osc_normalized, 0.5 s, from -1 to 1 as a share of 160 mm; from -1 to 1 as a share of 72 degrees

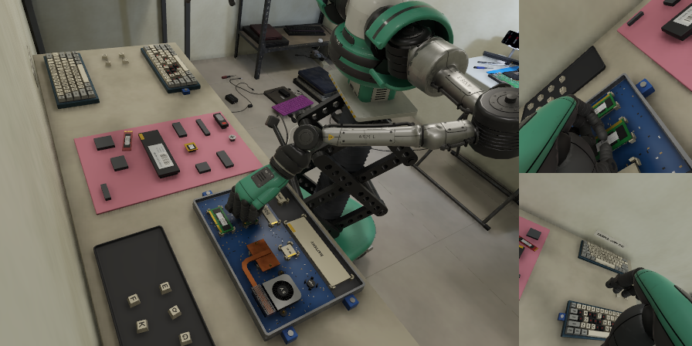R 489 -87 290, 0 0 -100, 100 0 0, 96, tips 15 -12 123, 21 106 124, 4 106 125, -13 107 122, -28 104 102. L 432 437 21, 1 1 -100, -94 -34 -1, 0, tips 18 -36 105, 19 -56 106, 6 -44 74, -10 -40 66, -22 -39 59. Base. Camera 568 937 620, -21 -71 -67, -98 16 14

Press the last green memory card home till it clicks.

[0.000, 0.000, 0.000, 0.000, 0.000, 0.000, -1.00, 0.000, 0.000, 0.000, 0.000, 0.000, 0.000, 0.000, 0.000, 0.000, 0.000, 0.000, 0.000, 0.000, 0.000, 0.000, -0.001, 0.003, -0.060, 0.000, 0.000, 0.000, 0.97, 0.000, 0.000, 0.000, -0.002, -0.015, 0.003, 0.000, 0.000, 0.000, 0.000, 0.000, 0.000, 0.000, 0.000, 0.000, 0.000, 0.000, 0.000]
